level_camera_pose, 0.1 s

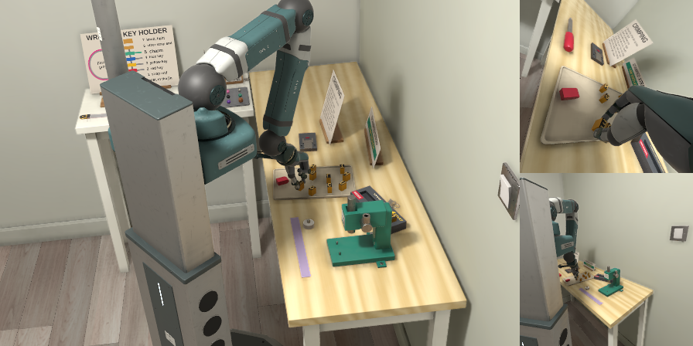R 37 1226 1689, 9 99 -6, 58 0 81, 8, tips 15 31 125, 15 64 126, 6 44 70. Base. Camera 1275, -4 57 82, 100 7 0
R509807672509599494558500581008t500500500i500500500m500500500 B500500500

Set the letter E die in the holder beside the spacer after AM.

R512801671508599493562500579000t500505499i500495499m500500498
